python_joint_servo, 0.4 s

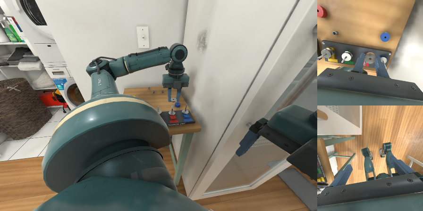R joints 111 5 -77 105 -66 98 -76, 283 56 167, 0 0 -100, 0 -100 0, 110. L joints 49 97 -35 115 100 -101 91, 324 450 95, 1 0 -100, 94 -34 1, 31. Torso joints 255. Base. Head 65 36. Camera 67 79 378, 34 73 -59, 90 -43 0
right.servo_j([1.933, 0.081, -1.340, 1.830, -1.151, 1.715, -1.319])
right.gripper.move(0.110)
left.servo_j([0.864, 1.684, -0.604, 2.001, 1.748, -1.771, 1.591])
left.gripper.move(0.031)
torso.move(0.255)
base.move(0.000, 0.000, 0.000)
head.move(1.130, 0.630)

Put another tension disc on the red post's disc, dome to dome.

left.servo_j([0.881, 1.717, -0.581, 2.117, 1.811, -1.783, 1.744])
left.gripper.move(0.023)
head.move(1.129, 0.630)
